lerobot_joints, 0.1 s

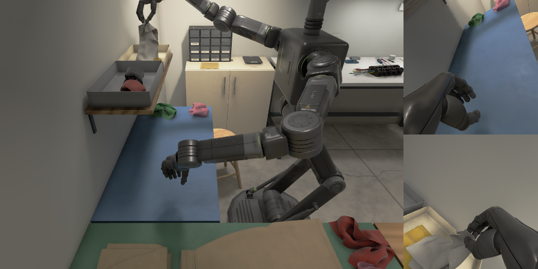R joints 103 27 -51 35 72 -75 -8, 694 -290 1334, 21 18 -96, 94 24 25, 1, tips 17 43 121, 21 59 125, 4 58 125, -13 55 122, -27 57 110. L joints 69 62 -86 73 123 -52 -67, 504 363 913, 2 -4 -100, -50 86 -5, 25, tips 15 -27 124, 21 -66 126, 4 -67 125, -13 -67 122, -27 -69 109. Torso joints 370. Base. Camera 430 1033 1538, -1 -84 -55, -100 1 0
{"right_j1.pos": 103.5, "right_j2.pos": 26.7, "right_j3.pos": -50.6, "right_j4.pos": 35.0, "right_j5.pos": 72.2, "right_j6.pos": -74.7, "right_j7.pos": -7.9, "right_grip.pos": 1, "right_thumb_x.pos": 16.7, "right_thumb_y.pos": 43.2, "right_thumb_z.pos": 121.5, "right_index_x.pos": 20.8, "right_index_y.pos": 59.4, "right_index_z.pos": 125.1, "right_middle_x.pos": 4.1, "right_middle_y.pos": 58.3, "right_middle_z.pos": 124.5, "right_ring_x.pos": -12.8, "right_ring_y.pos": 55.1, "right_ring_z.pos": 122.0, "right_little_x.pos": -27.2, "right_little_y.pos": 56.9, "right_little_z.pos": 109.6, "left_j1.pos": 69.3, "left_j2.pos": 62.2, "left_j3.pos": -85.8, "left_j4.pos": 72.8, "left_j5.pos": 122.8, "left_j6.pos": -51.6, "left_j7.pos": -67.4, "left_grip.pos": 26, "left_thumb_x.pos": 15.0, "left_thumb_y.pos": -27.0, "left_thumb_z.pos": 124.3, "left_index_x.pos": 21.1, "left_index_y.pos": -66.4, "left_index_z.pos": 125.6, "left_middle_x.pos": 4.0, "left_middle_y.pos": -66.8, "left_middle_z.pos": 125.4, "left_ring_x.pos": -12.7, "left_ring_y.pos": -67.3, "left_ring_z.pos": 122.1, "left_little_x.pos": -27.2, "left_little_y.pos": -68.9, "left_little_z.pos": 109.0, "t1.pos": 369.7, "forward.pos": 0.0, "left.pos": 0.0, "turn_left.pos": 0.0}

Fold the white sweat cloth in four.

{"right_j1.pos": 103.3, "right_j2.pos": 27.7, "right_j3.pos": -49.9, "right_j4.pos": 33.9, "right_j5.pos": 72.4, "right_j6.pos": -74.4, "right_j7.pos": -9.8, "right_grip.pos": 0, "right_thumb_x.pos": 16.6, "right_thumb_y.pos": 49.0, "right_thumb_z.pos": 119.3, "right_index_x.pos": 20.5, "right_index_y.pos": 53.2, "right_index_z.pos": 123.0, "right_middle_x.pos": 4.2, "right_middle_y.pos": 55.8, "right_middle_z.pos": 123.5, "right_ring_x.pos": -12.8, "right_ring_y.pos": 55.0, "right_ring_z.pos": 121.9, "right_little_x.pos": -27.1, "right_little_y.pos": 56.8, "right_little_z.pos": 109.6, "left_j1.pos": 69.3, "left_j2.pos": 62.2, "left_j3.pos": -85.8, "left_j4.pos": 72.8, "left_j5.pos": 122.8, "left_j6.pos": -51.6, "left_j7.pos": -67.4, "left_grip.pos": 26, "left_thumb_x.pos": 15.2, "left_thumb_y.pos": -27.6, "left_thumb_z.pos": 124.3, "left_index_x.pos": 21.1, "left_index_y.pos": -66.4, "left_index_z.pos": 125.6, "left_middle_x.pos": 4.0, "left_middle_y.pos": -66.1, "left_middle_z.pos": 125.3, "left_ring_x.pos": -12.7, "left_ring_y.pos": -67.3, "left_ring_z.pos": 122.0, "left_little_x.pos": -27.1, "left_little_y.pos": -68.3, "left_little_z.pos": 109.0, "t1.pos": 369.7, "forward.pos": 0.0, "left.pos": 0.0, "turn_left.pos": 0.0}
